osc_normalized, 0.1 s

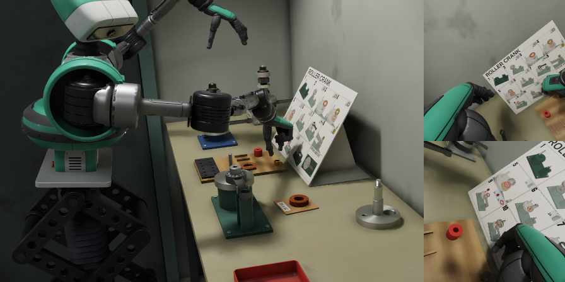R 585 129 56, 0 0 -100, 77 64 0, 21, tips 15 22 125, 15 72 125, 6 43 75, -10 40 66, -21 39 60. L 480 294 385, 0 -1 -100, -100 1 0, 96, tips 15 12 123, 21 -106 124, 4 -106 125, -13 -107 122, -28 -104 102. Base. Camera 169 -1478 660, 12 94 -32, 98 -16 -8

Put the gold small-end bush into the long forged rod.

[0.001, -0.038, -0.035, 0.000, 0.000, 0.000, 0.56, 0.000, 0.000, 0.000, 0.000, 0.000, 0.000, 0.000, 0.000, 0.000, 0.000, 0.000, 0.000, 0.000, 0.000, 0.000, 0.000, 0.000, 0.000, 0.000, 0.000, 0.000, -1.00, 0.000, 0.000, 0.000, 0.000, 0.000, 0.000, 0.000, 0.000, 0.000, 0.000, 0.000, 0.000, 0.000, 0.000, 0.000, 0.000, 0.000, 0.000]
